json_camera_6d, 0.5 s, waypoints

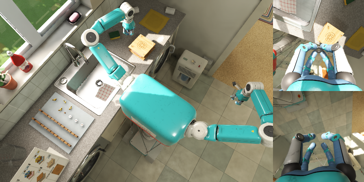R 680 55 1251, 3 35 94, 99 12 -7, 26, tips 0 -20 123, 20 0 123, 0 20 123, -20 0 123. L -49 -419 1324, 3 35 94, -57 -76 31, 16, tips 0 16 123, 14 0 123, 0 -13 123, -15 0 122. Base. Camera 1438, -3 -35 -93
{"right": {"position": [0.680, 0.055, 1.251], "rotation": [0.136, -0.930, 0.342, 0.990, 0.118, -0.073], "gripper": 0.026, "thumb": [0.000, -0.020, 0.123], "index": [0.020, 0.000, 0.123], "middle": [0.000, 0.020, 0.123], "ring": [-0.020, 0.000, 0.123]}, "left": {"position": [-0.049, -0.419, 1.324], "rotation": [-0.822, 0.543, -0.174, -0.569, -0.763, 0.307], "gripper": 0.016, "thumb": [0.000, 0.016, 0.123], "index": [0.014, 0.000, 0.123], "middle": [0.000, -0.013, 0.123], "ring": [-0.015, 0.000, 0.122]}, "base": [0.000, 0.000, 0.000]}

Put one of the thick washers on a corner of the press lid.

{"right": {"position": [0.680, 0.056, 1.252], "rotation": [0.136, -0.930, 0.342, 0.990, 0.118, -0.072], "gripper": 0.027, "thumb": [0.000, -0.020, 0.123], "index": [0.020, 0.000, 0.123], "middle": [0.000, 0.020, 0.123], "ring": [-0.020, 0.000, 0.123]}, "left": {"position": [-0.048, -0.425, 1.338], "rotation": [-0.822, 0.542, -0.175, -0.569, -0.763, 0.307], "gripper": 0.000, "thumb": [0.000, 0.001, 0.115], "index": [-0.008, 0.002, 0.110], "middle": [0.000, 0.007, 0.111], "ring": [0.006, 0.002, 0.110]}, "base": [-0.001, 0.000, 0.000]}
